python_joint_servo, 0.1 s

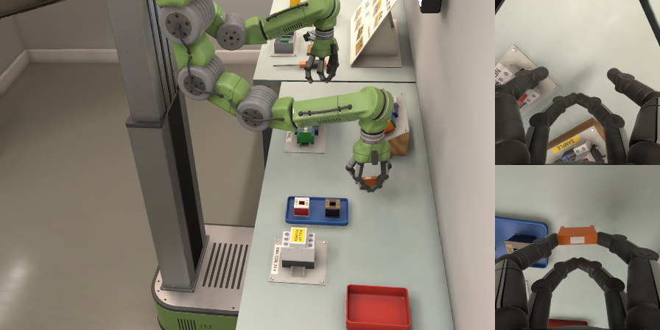R joints 10 6 44 57 130 135 110, 551 -279 81, 1 -1 -100, 98 18 1, 39, tips 18 -27 146, 18 28 146, -18 4 146, -18 -5 146. L joints 9 -41 80 70 55 -141 -85, 400 244 106, -1 -1 -100, 65 76 -1, 70, tips 19 43 146, 18 -43 146, -18 -5 146, -18 4 145. Torso joints 791. Base. Camera 487 -1551 1142, -16 77 -62, 99 15 -7
right.servo_j([0.169, 0.110, 0.760, 0.998, 2.262, 2.352, 1.912])
right.gripper.move(0.039)
right.move_thumb(0.018, -0.027, 0.146)
right.move_index(0.018, 0.028, 0.146)
right.move_middle(-0.018, 0.004, 0.146)
right.move_ring(-0.018, -0.005, 0.146)
left.servo_j([0.153, -0.722, 1.396, 1.230, 0.960, -2.457, -1.483])
left.gripper.move(0.070)
left.move_thumb(0.019, 0.043, 0.146)
left.move_index(0.018, -0.043, 0.146)
left.move_middle(-0.018, -0.005, 0.146)
left.move_ring(-0.018, 0.004, 0.145)
torso.move(0.791)
base.move(0.000, 0.000, 0.000)

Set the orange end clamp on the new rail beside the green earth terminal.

right.servo_j([0.052, -0.046, 0.876, 1.102, 2.159, 2.500, 1.957])
right.gripper.move(0.025)
right.move_thumb(0.018, 0.004, 0.132)
right.move_index(0.018, -0.015, 0.125)
right.move_middle(-0.018, -0.037, 0.114)
right.move_ring(-0.018, 0.036, 0.114)
left.servo_j([0.155, -0.722, 1.396, 1.229, 0.959, -2.456, -1.482])
left.move_index(0.018, -0.044, 0.147)
left.move_middle(-0.018, 0.035, 0.115)
left.move_ring(-0.018, -0.035, 0.115)
